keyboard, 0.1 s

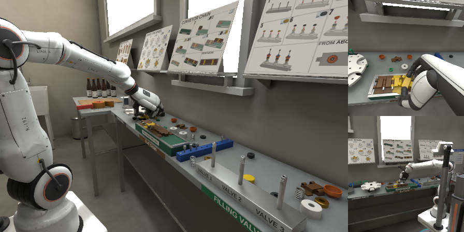R -135 253 951, -13 87 47, 98 6 17, 21, tips 24 38 154, 24 96 156, 9 64 89, -14 61 80, -31 59 72. Base. Camera 364, 0 25 97, 100 -1 0

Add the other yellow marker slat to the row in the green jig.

> d9 s10 q2 x15
